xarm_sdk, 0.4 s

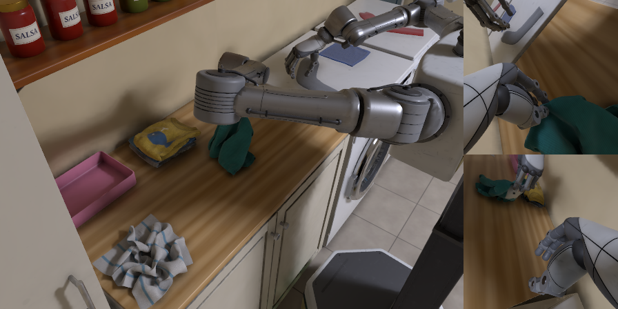R 580 -147 163, 13 2 -99, 59 80 9, 40, tips 14 23 134, 24 79 135, 6 79 135, -11 79 131. L 610 154 128, 20 18 -96, -6 98 17, 0, tips 19 -50 132, 28 -63 136, 5 -60 136, -12 -55 132. Base. Camera -101 976 915, 50 -55 -67, -74 -67 0
right.set_servo_cartesian([580.5, -147.2, 162.6, 174.8, 5.2, 143.1])
right.set_gripper_position(324)
right.move_thumb(14.0, 23.1, 134.3)
right.move_index(24.5, 78.7, 135.3)
right.move_middle(6.4, 79.1, 135.2)
right.move_ring(-11.1, 79.3, 131.3)
left.set_servo_cartesian([610.2, 154.1, 127.6, 170.0, 11.9, -178.9])
left.set_gripper_position(0)
left.move_thumb(18.7, -50.3, 131.6)
left.move_index(27.6, -62.8, 136.0)
left.move_middle(5.0, -60.2, 135.7)
left.move_ring(-11.6, -55.1, 131.7)
base.move(0.0, 0.0, 0.0)

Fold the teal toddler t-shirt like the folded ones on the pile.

right.set_servo_cartesian([580.4, -146.6, 162.6, 174.8, 5.2, 143.2])
right.set_gripper_position(327)
right.move_thumb(13.8, 22.8, 134.4)
right.move_index(24.5, 79.3, 135.4)
right.move_middle(6.5, 78.8, 135.3)
right.move_ring(-11.2, 80.0, 131.3)
left.set_servo_cartesian([610.9, 152.0, 124.3, 169.8, 11.7, -178.9])
left.move_thumb(21.9, -79.0, 115.2)
left.move_index(21.1, -39.6, 125.3)
left.move_middle(5.3, -48.0, 129.7)
left.move_ring(-11.6, -55.0, 131.7)
base.move(-0.1, 0.0, 0.0)
